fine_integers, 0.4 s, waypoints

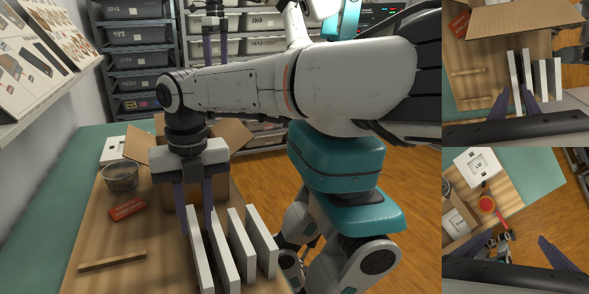R 329 -391 328, 0 0 -100, -50 -87 0, 128. L 427 254 136, 0 1 -100, -99 -17 0, 34. Base. Camera 401 632 488, -7 -89 -45, -100 9 -3
32917,-39058,32831,30323,-8144,12,12800,42716,25397,13581,-23993,20212,51,3406,0,0,0

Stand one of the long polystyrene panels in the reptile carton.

32926,-39056,32808,30322,-8147,9,12800,42777,25549,9796,-24041,20239,-41,3406,-1,0,3
